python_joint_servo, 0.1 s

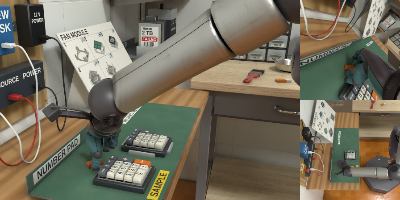R joints -78 91 -55 79 29 36 93, 529 267 15, 12 -2 -99, 63 -77 9, 14, tips 17 26 106, 17 67 107, 7 43 74, -9 40 65, -22 39 59. Torso joints 861. Base. Camera 106 791 398, 44 -83 -33, -88 -47 1
arm.servo_j([-1.362, 1.588, -0.956, 1.378, 0.504, 0.636, 1.623])
arm.gripper.move(0.014)
arm.move_thumb(0.017, 0.026, 0.106)
arm.move_index(0.017, 0.067, 0.107)
arm.move_middle(0.007, 0.043, 0.074)
arm.move_ring(-0.009, 0.040, 0.065)
arm.move_little(-0.022, 0.039, 0.059)
torso.move(0.861)
base.move(0.000, 0.000, 0.000)

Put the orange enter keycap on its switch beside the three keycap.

arm.servo_j([-1.359, 1.607, -0.952, 1.363, 0.509, 0.629, 1.635])
arm.move_thumb(0.017, 0.025, 0.106)
arm.move_index(0.018, 0.067, 0.108)
arm.move_little(-0.021, 0.039, 0.059)
